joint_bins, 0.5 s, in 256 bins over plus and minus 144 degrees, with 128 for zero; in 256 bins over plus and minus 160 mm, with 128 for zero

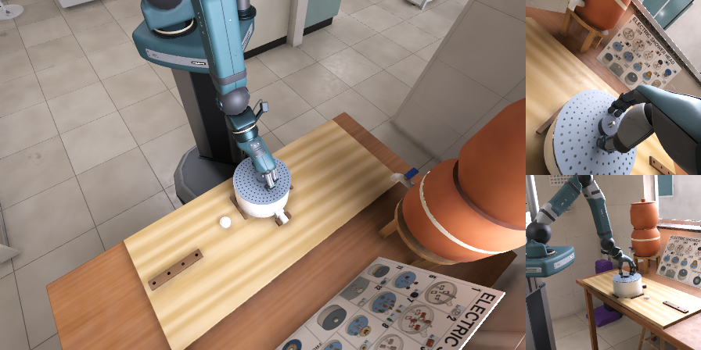R joints -46 41 129 -27 0, 369 345 131, -1 0 -100, 70 72 0, 48, tips 15 16 124, 24 77 125, 6 81 125. Torso joints 728. Base. Camera 732 419 748, -51 -10 -86, -23 97 2

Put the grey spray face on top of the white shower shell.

129 125 129 130 127 124 128 128 128 128 128 128 128 127 128 128 128 128 128
